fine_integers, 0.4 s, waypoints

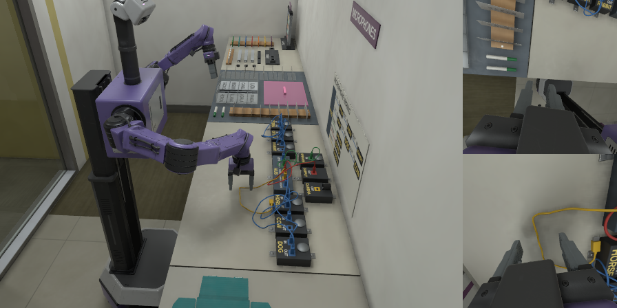R 474 -144 46, 0 0 -100, 100 3 0, 70. L 311 490 263, 20 -22 -96, -6 -98 21, 28. Base. Camera 505 -1312 951, -5 84 -54, 100 6 0
47359,-14370,4551,21899,22516,-2,6999,31052,49032,26339,29087,-596,3043,2776,0,0,0

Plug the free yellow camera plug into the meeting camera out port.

47918,-14591,5560,21899,22544,28,6999,30972,49088,26323,29088,-595,3046,2776,0,1,-2
